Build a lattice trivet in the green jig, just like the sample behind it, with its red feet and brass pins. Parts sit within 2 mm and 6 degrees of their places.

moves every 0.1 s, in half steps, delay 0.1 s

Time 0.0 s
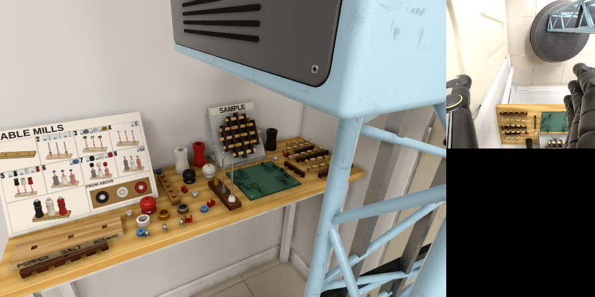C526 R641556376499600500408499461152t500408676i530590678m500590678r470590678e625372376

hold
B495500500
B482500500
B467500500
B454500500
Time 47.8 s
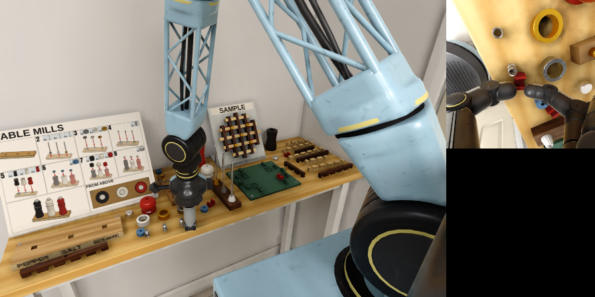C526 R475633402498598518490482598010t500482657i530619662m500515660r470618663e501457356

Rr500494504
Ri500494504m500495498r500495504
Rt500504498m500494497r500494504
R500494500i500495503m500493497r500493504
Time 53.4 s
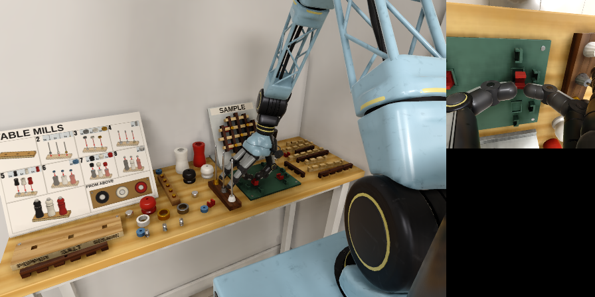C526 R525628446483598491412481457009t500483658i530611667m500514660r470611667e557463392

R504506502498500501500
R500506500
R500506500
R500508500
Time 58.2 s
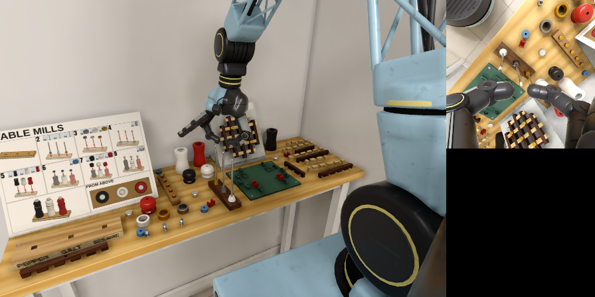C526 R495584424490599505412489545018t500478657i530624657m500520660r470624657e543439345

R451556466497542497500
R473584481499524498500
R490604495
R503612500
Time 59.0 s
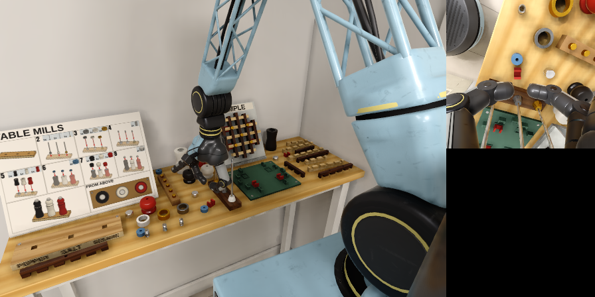C526 R487621418494600505425492566018t500478657i530624657m500520660r470624657e524453369

R503542500
R503518500
hold
R500498500
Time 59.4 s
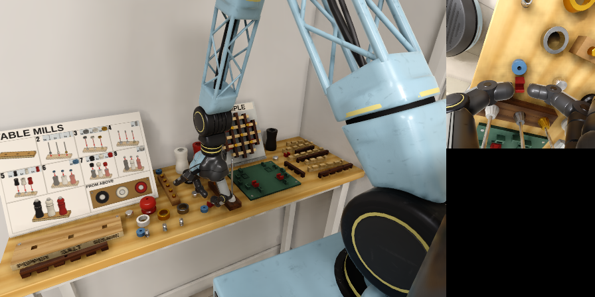C526 R487629418493600506425491566018t500478657i530624657m500520660r470624657e522456373

hold
hold
R498508501
R498518504
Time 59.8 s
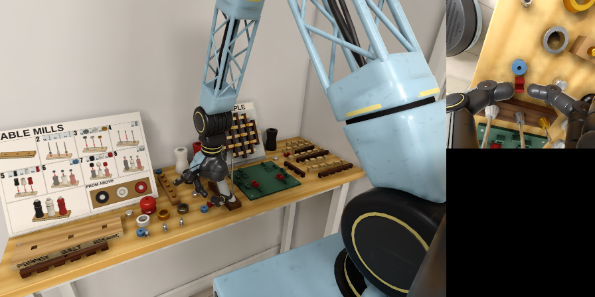C526 R487630418493600506425491566018t500478657i530624657m500520660r470624657e522457373

R500524503
R500522500500498500500
R502512499
R500504500
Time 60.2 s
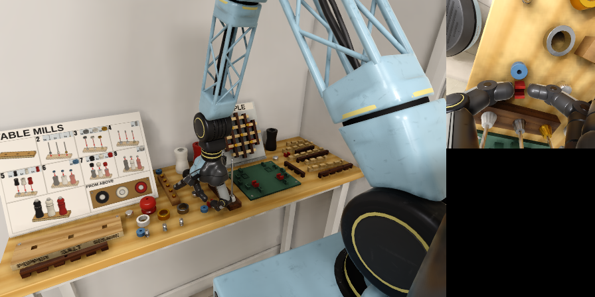C526 R487634419493600506425491565018t500478657i530624657m500520660r470624657e520459376

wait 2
Rt500501501m500498500
Rt500505501m500495500
R500498500t500505500m500495500
Rt500505500m500495500
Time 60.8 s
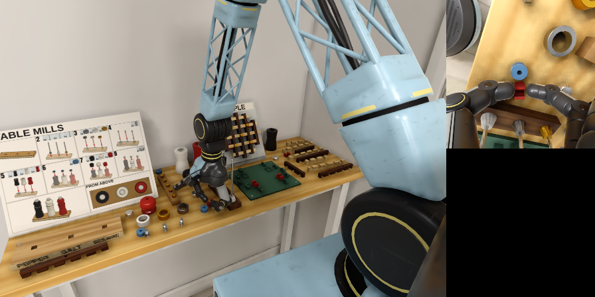C526 R487634419493600506425491565014t500480658i530624657m500517660r470624657e520459376

Rt500500499m500498499
Rt500501498i500499501m500495497r500497503
Rt500503497i500494505m500492495r500493506
Rt500504497i500490508m500492495r500493506
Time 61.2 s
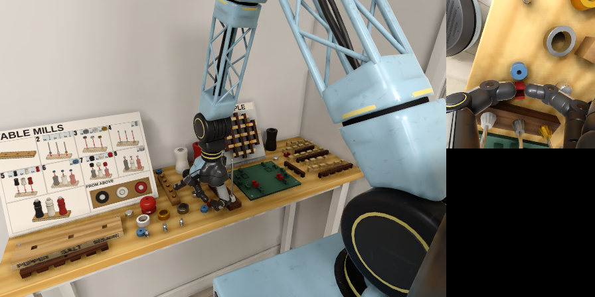C526 R487634419493600506425491565010t500481658i530623659m500515659r470622659e520459376

Rt500503498m500495498r500492506
Ri500492506r500492506
Rt500504498i500492505r500492506
Ri500492505m500494498r500492505
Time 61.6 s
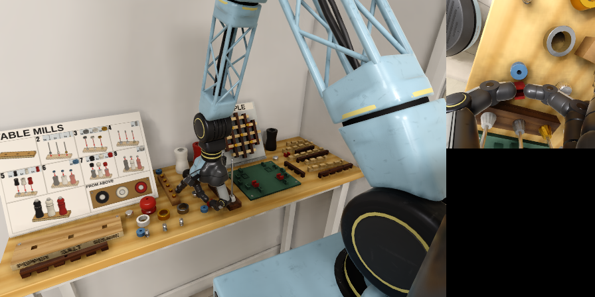C526 R487634419493600506425491565010t500482657i530612667m500514659r470613667e520459376

Rt500505498i500492505m500493497r500492505
Ri500492505r500492505
R500498500i500492505m500492497r500492505
R500486500
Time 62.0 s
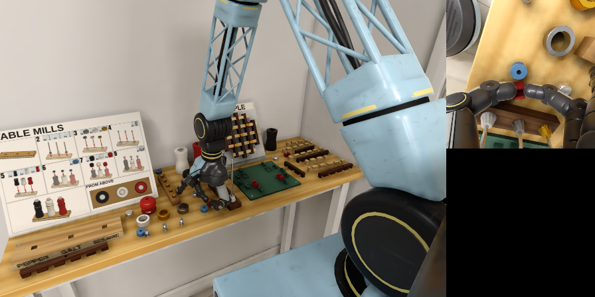C526 R487633419492600506425490565009t500482658i530608670m500514660r470603672e521459376

R502466499i500492505
R503436500t500506497i500494503r500498501
R504412502
R507394502e539448423
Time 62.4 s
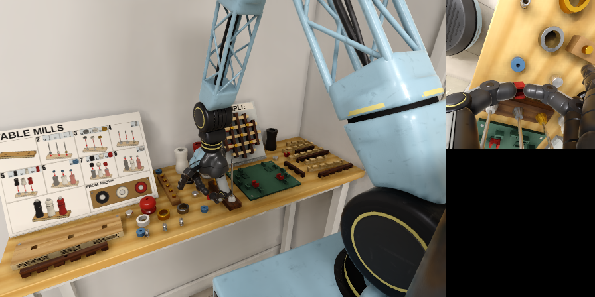C526 R487621419493600506425491565009t500482658i530599675m500514660r470599675e526452367

R511388504i500497501r500499500e544450419
R518386505
R528390510i500497501m500492495r500498500
R542398514r500497501
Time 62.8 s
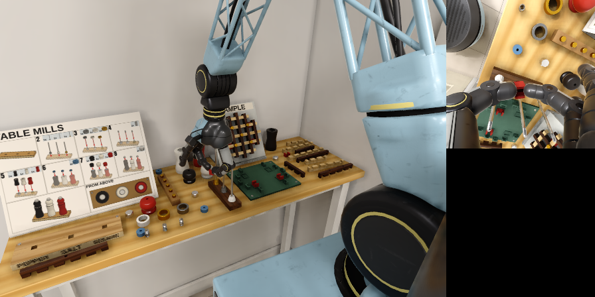C526 R491597420493600506425490565009t500482658i530596676m500514660r470598675e537442351

R557410519
R580438531
R598466539499504498500
R599490549499518498500
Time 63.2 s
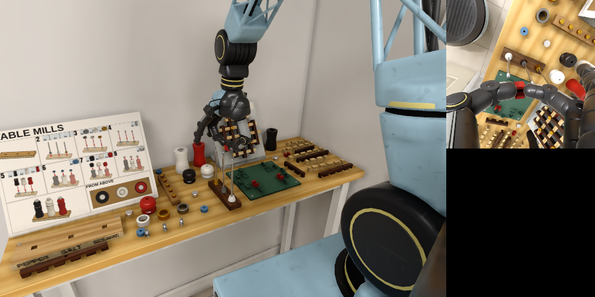C526 R504584425493600506425490565009t500482658i530595676m500514660r470596676e545438342

R593498557499536498500
R579500563499550498500
R566500567500558500500
R556500570502562499500
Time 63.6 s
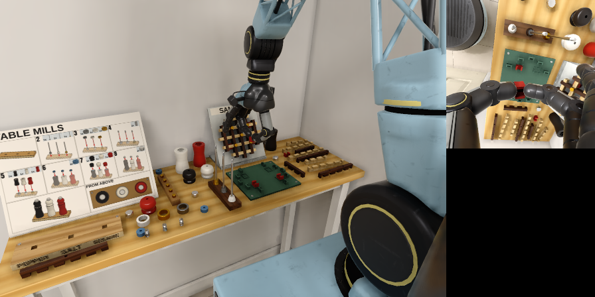C526 R522583437494600507446491584009t500482658i530595676m500514660r470596676e548439346

R549500574502564499500
R544502578502564499500
R540508579502564499500
R536520578502562499500
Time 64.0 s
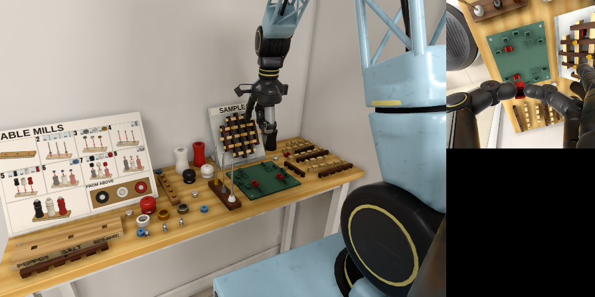C526 R533583453499600509490491599009t500482658i530595676m500514660r470596676e546442355

R532536573500562500500
R527556561500562500500
R522570550502562499500
R516578539503562500500
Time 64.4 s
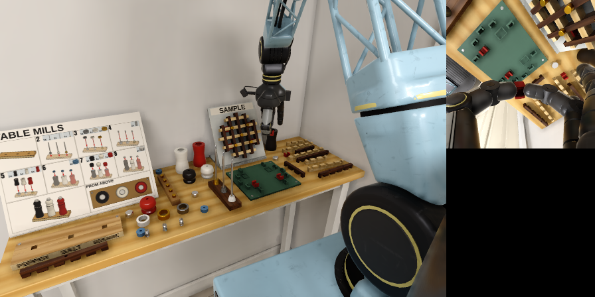C526 R539592467503600507536492593009t500482658i530595676m500514660r470596676e540450370

R512582529503562500500
R510588521502562499500
R505590514502562499500
R502592509503554500500
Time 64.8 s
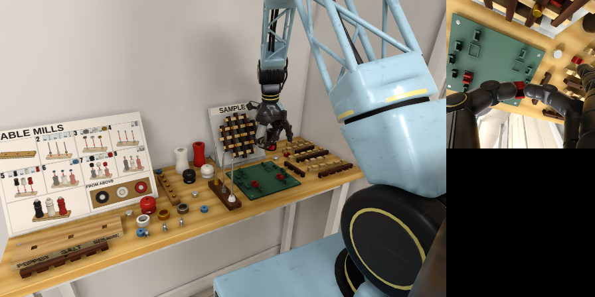C526 R542613474507600505578492563009t500482658i530595676m500514660r470596676e528464387

R502586506503544500500
R501568502502528499500
R498546501
R499522498
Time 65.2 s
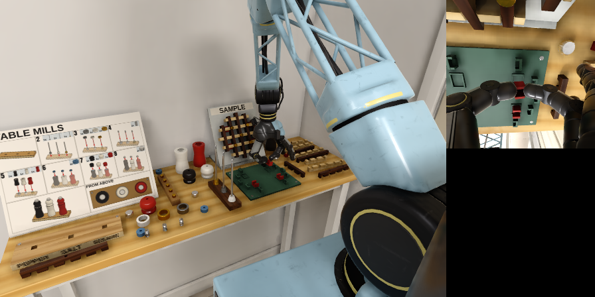C526 R542627474509600503589491544009t500482658i530595676m500514660r470596676e523473395

R502508499501500502500
hold
hold
Ri500506497r500506497
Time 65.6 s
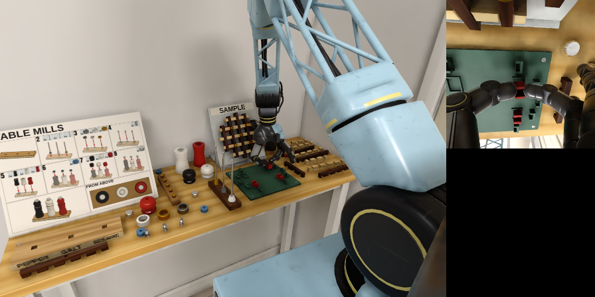C526 R542629474508600504590491544009t500482658i530595676m500514660r470596676e523474395

hold
Ri500506497r500506497
Ri500506497r500506497
Ri500506497r500506497
Ri500506497r500506497
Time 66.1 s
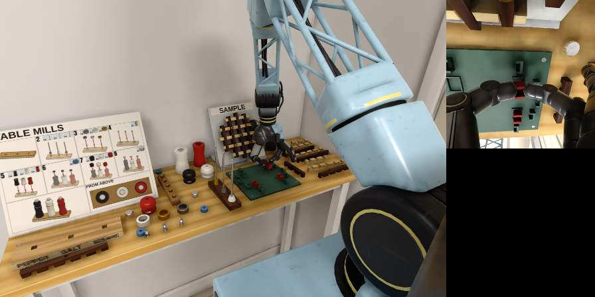C526 R542629474508600504589491544009t500482658i530602673m500514660r470603672e523474395

Ri500506496r500506496
Ri500506496r500506496
hold
hold
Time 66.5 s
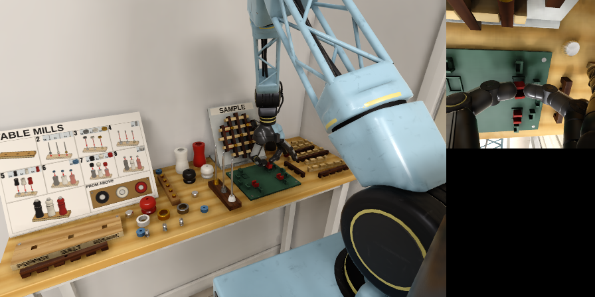C526 R542628474508600504589491544009t500482658i530608669m500514660r470609669e523474395

R500500500502500496500
R497502500502500487500
R494504500504500486500
R496506501
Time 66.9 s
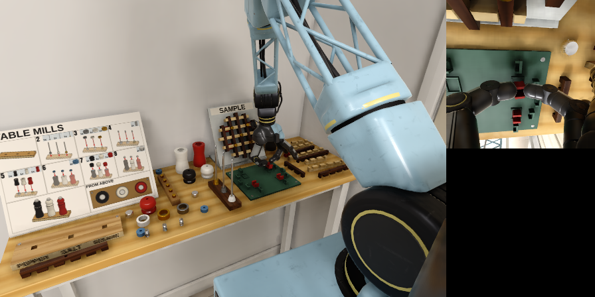C526 R542629474512599505589487544009t500482658i530611667m500514660r470612667e520474394

R503508500
R503510500
R499510498
R500508500
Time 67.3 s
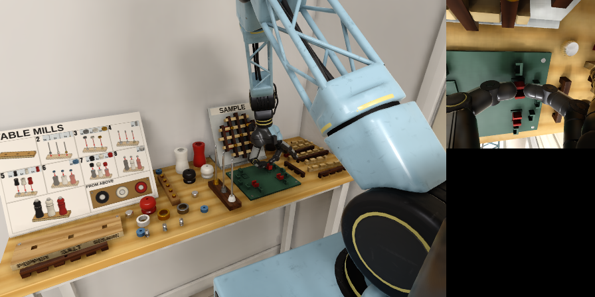C526 R542631474515599506589484543009t500482658i530611667m500514660r470612667e516476395

R500498500
hold
hold
hold
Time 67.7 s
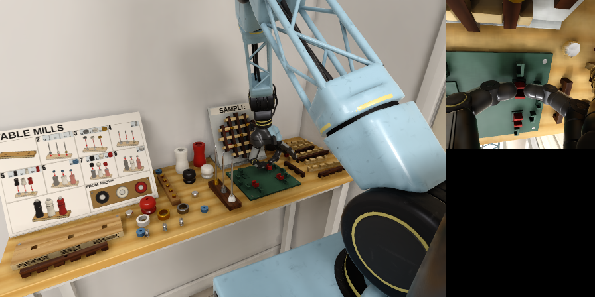C526 R542630474515599506589484543009t500482658i530611667m500515660r470612667e516476394

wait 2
R503500500
R504500499497500500500
R504502499
R501502502497500500500
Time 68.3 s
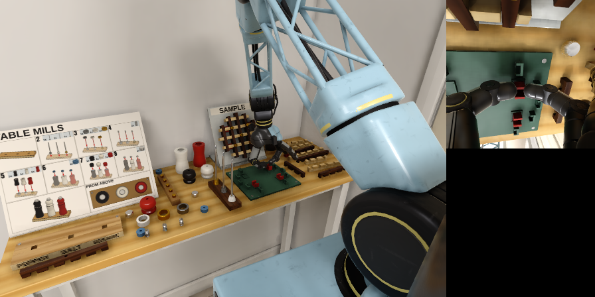C526 R542630474515599505589484544009t500482658i530611667m500515660r470612667e516476395

R500502503
hold
R497500500
hold
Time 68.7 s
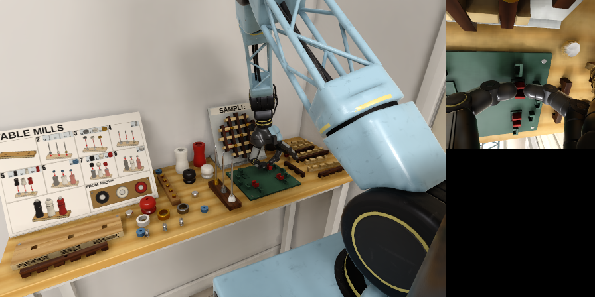C526 R542631475515599504589485544009t500482658i530611667m500515659r470612667e516477395

R496502498
R499502496
hold
R503500497
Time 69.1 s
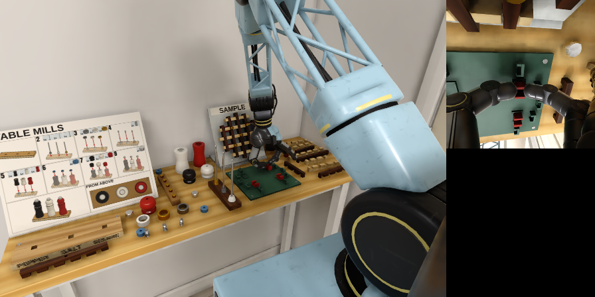C526 R542631474515599504589484544009t500482658i530611667m500515660r470612667e516477395

hold
R504500502
hold
R501502502
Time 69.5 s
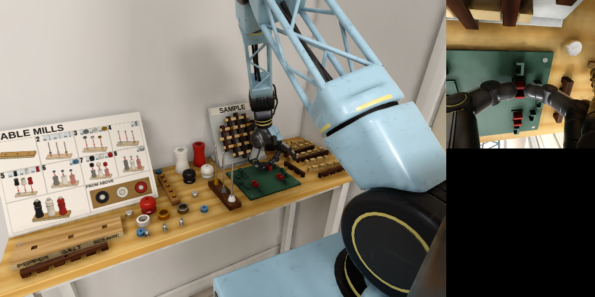C526 R542631474515599504589485544009t500482658i530611667m500515660r470612667e516477395

R498500501
hold
hold
hold
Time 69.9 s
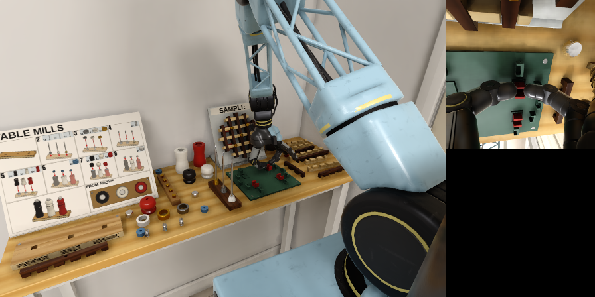C526 R542631474515599504589485544009t500482658i530611667m500515660r470612667e516477395

hold
R500502500
R500504500
hold
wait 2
